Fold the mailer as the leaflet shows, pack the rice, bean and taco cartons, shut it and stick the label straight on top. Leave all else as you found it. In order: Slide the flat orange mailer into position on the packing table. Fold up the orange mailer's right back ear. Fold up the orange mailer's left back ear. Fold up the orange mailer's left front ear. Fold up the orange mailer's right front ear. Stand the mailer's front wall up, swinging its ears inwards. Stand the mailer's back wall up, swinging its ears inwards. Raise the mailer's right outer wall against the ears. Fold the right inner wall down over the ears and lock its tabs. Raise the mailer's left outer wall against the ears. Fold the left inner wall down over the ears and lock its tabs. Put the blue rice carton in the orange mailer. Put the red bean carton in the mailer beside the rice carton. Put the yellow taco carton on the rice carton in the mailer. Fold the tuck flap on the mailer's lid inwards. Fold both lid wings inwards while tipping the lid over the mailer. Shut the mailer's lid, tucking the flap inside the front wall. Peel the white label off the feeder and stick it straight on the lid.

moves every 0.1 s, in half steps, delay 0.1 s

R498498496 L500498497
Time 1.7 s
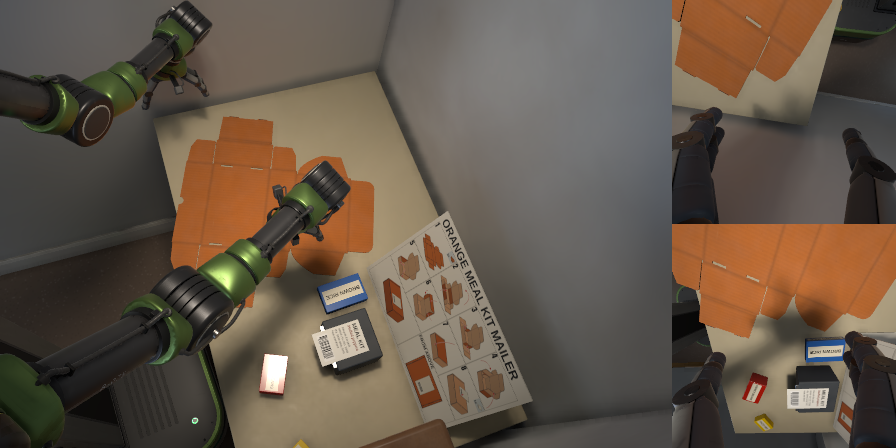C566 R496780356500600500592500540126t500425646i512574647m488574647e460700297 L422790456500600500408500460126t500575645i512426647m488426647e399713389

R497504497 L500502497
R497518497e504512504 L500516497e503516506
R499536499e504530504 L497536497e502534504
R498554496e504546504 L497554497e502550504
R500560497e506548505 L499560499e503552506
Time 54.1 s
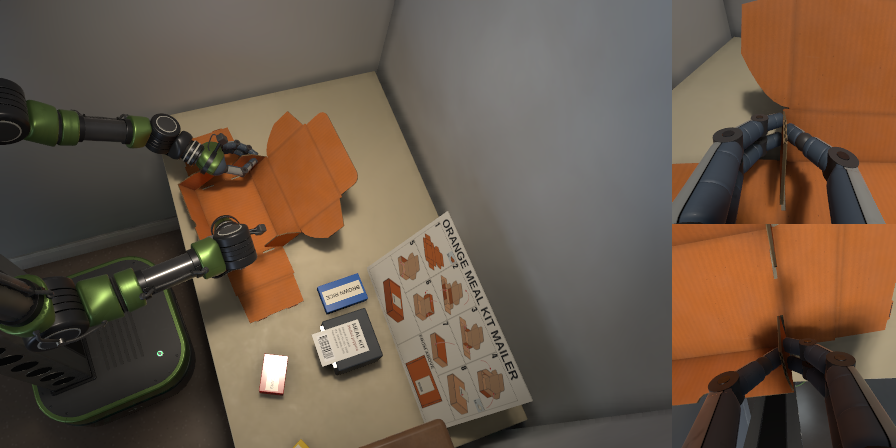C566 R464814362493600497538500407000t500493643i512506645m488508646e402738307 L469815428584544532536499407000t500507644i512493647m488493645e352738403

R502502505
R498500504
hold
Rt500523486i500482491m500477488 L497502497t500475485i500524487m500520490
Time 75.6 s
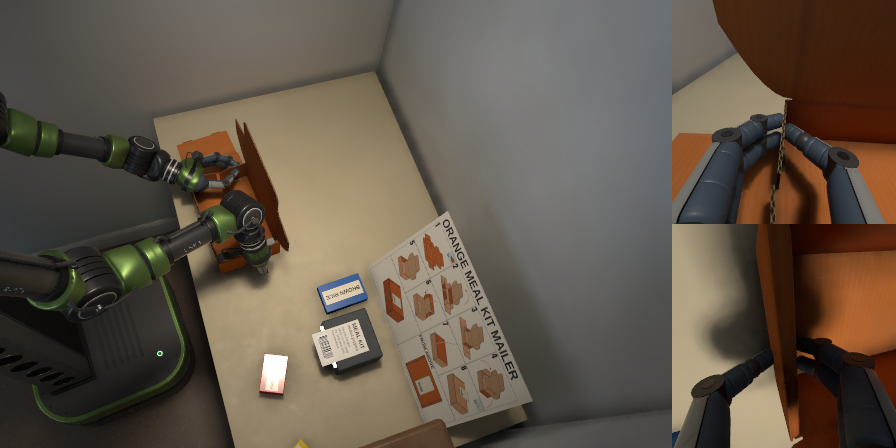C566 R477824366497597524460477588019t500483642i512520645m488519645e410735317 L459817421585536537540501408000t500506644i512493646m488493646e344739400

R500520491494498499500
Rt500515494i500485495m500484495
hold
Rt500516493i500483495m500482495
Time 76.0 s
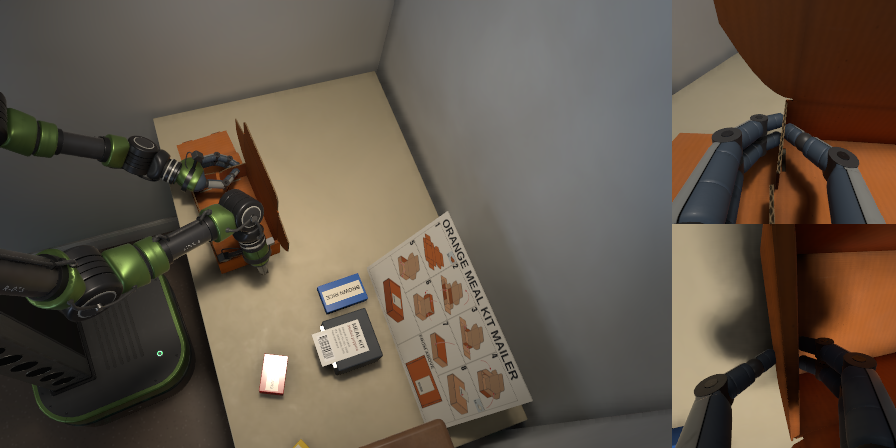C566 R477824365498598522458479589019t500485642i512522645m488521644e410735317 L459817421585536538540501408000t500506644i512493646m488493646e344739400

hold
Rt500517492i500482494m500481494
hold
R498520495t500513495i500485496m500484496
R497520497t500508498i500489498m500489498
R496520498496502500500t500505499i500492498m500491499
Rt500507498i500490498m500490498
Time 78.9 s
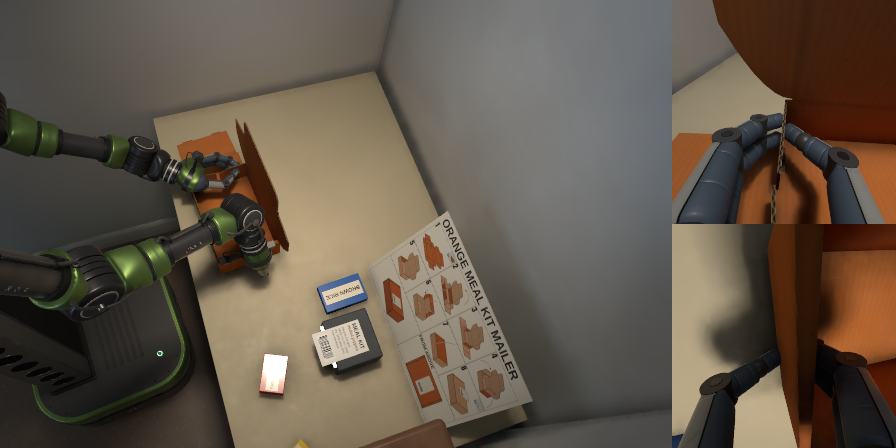C566 R478826364496597525459476588004t500491641i512511643m488511643e410735316 L459817421585536537540502408000t500506644i512493646m488493646e343739400

R498494499524498511500t500523487m500485494
Ri500485493m500484493
R499496502
hold
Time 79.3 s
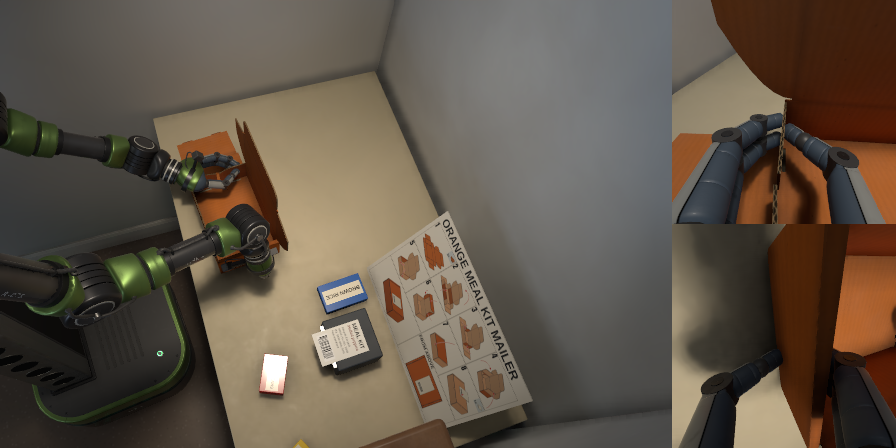C566 R477825364492594534459466585003t500491641i512512644m488512644e409735314 L459817421586536537539501408000t500506644i512493646m488493646e343739400

R498498504504500500500
R498498504
hold
R498498504500500500500t500517491i500488495m500487495
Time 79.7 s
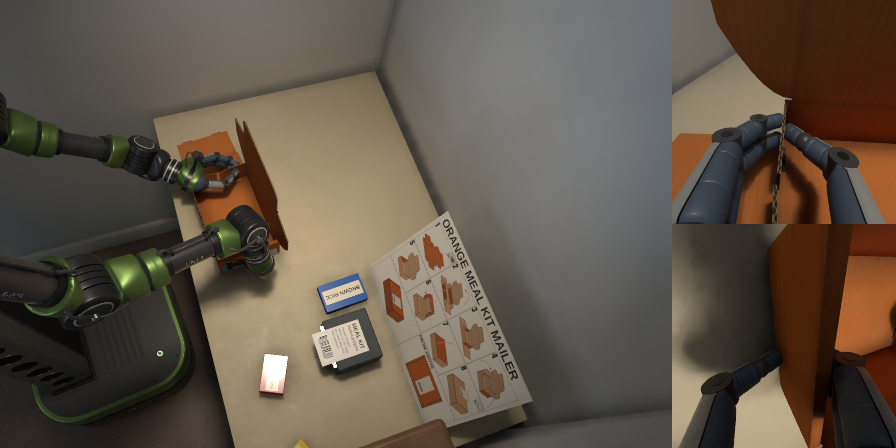C566 R477825364492593535459465584003t500492641i512512644m488512644e409736314 L459817421586536537539501408000t500506644i512492646m488493646e343739400

R497500503493502497500t500506498i500496499m500495499
R496500505485502493500t500499500i500501500m500501500
R494502504480502491500t500498500i500502500m500502500
R493500501480502491500t500498500i500503500m500503500
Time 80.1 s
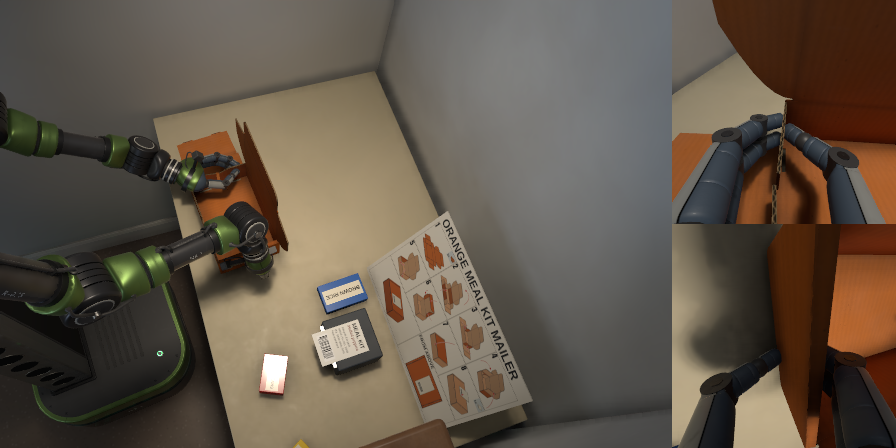C566 R477826364495596528459472587008t500488642i512514645m488513645e409735315 L459817421586536537539501408000t500506644i512493646m488493646e343739400

R485490495485502493500t500498500i500504500m500504500
R476474489t500498499
R478448490
R487426494t500497500i500502500m500502500
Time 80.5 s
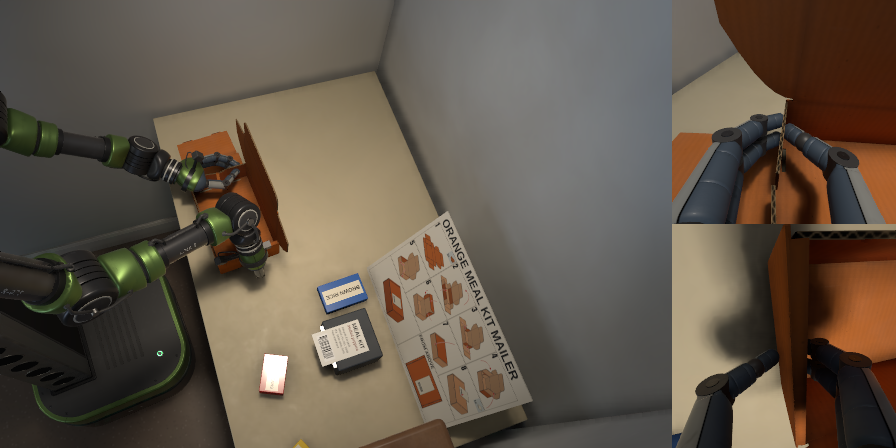C566 R474822363498598521459480589014t500486641i512517645m488517645e406736314 L459817421586536537539501408000t500506644i512493646m488493646e343739400

R496412498t500494503i500504501m500504501
R498412499t500493504i500504502m500505502
R500428500t500494503i500504501
R498450499t500496502i500503501
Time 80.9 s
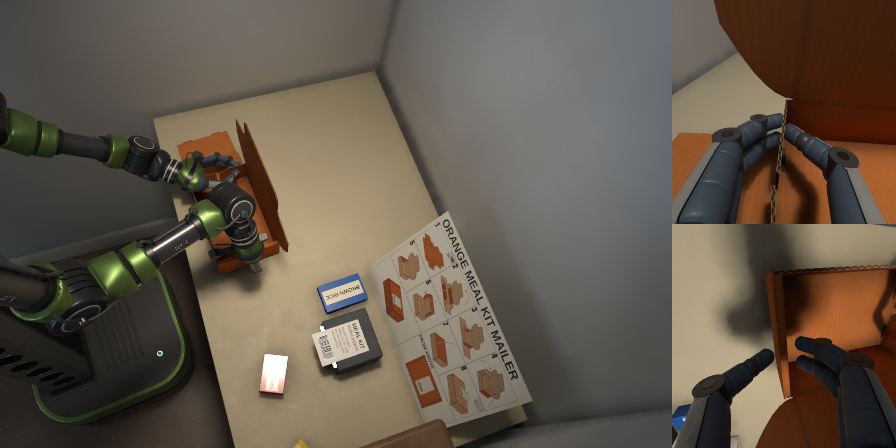C566 R474808362498598522459479589025t500479645i512521646m488521646e403737311 L459817421586536537539501408000t500506644i512493646m488493646e343739400

R500472500t500497501m500502500
hold
Rm500501500
Rt500504500i500496500m500496500
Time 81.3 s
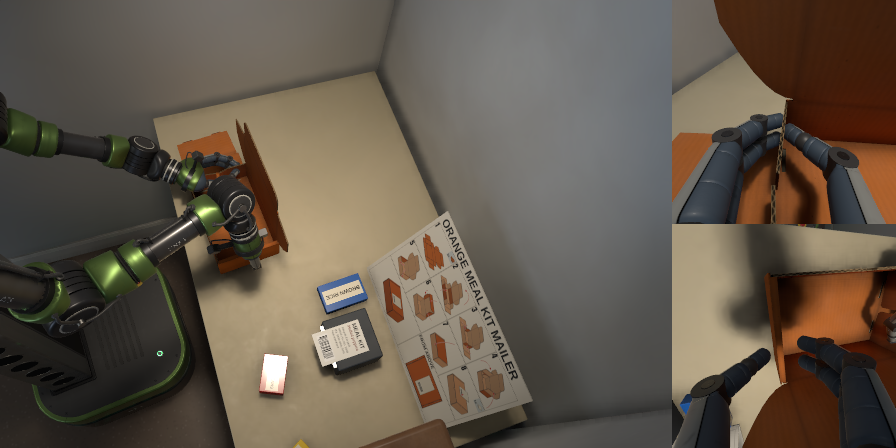C566 R474804362498598522459479589030t500476645i512523646m488523646e402737311 L459817421586536537539501408000t500506644i512493646m488493646e343739400

Rt500505500i500495500
R500502500t500505500i500495500m500495500
Rt500505500i500495500m500495500
Rt500505500i500495500m500495500
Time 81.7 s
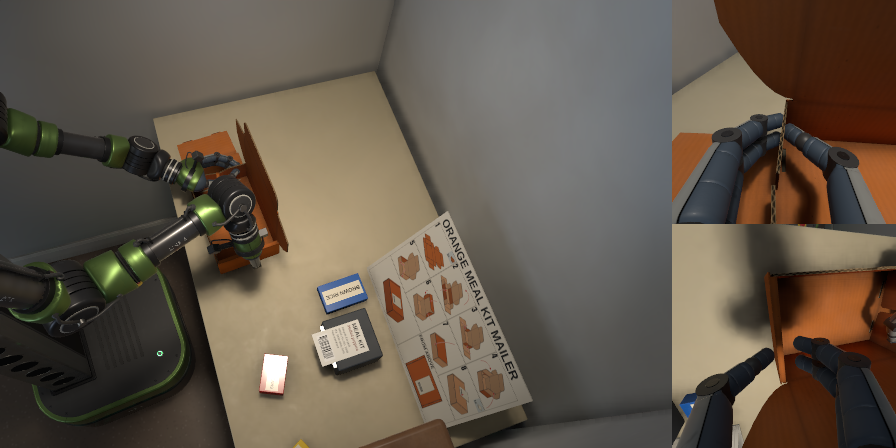C566 R474804363498598522459479589019t500482645i512517647m488518646e402737311 L459817421586536537539501408000t500506644i512493646m488493646e343739400

Rt500505500i500495500m500495500
Rt500505500i500495500m500495500
Rt500505500i500495500m500495500
Rt500505500i500495500m500495500
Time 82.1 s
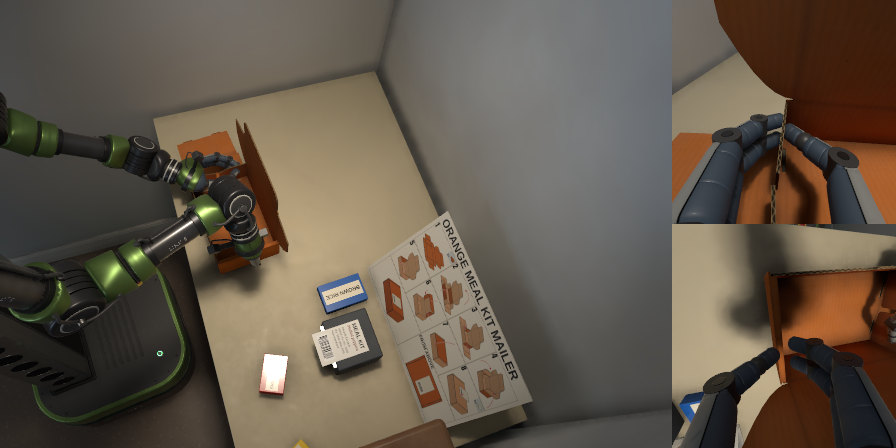C566 R474804363498598522459479589006t500488646i512512647m488512647e402737311 L459817421586536537539501408000t500506644i512493646m488493646e343739400

Rt500505500i500495500m500495500
Rt500505500i500495500m500495500
Ri500495500m500495500
Rt500507497i500494498m500494498
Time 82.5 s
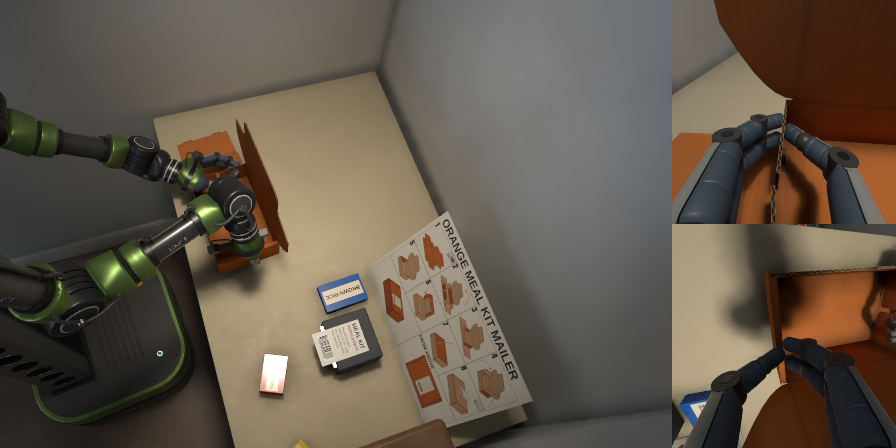C566 R474804363498598522459479589000t500494646i512506647m488506647e402737311 L459817421586536537539501408000t500506644i512493646m488493646e343739400

Rt500518490i500486493m500486493
Rt500526484i500480489m500480489
Rt500521487i500483491m500483491
R498502499t500513492i500488494m500489494
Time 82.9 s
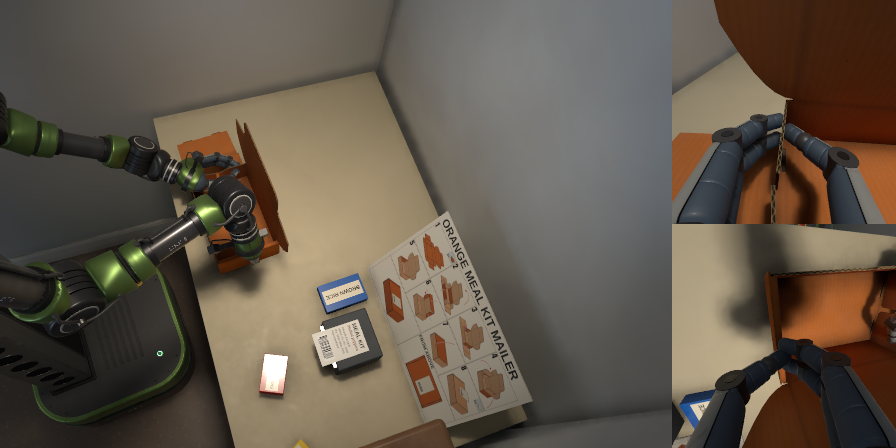C566 R474804363498598522459479589000t500500643i512502645m488503645e402737311 L459817421586536537539501408000t500506644i512493646m488493646e343739400

Rt500505497i500494498m500495498
Rt500500499i500499500m500499500
Rt500498501i500501501m500502501
R500500500i500501500
Rt500499500m500501500
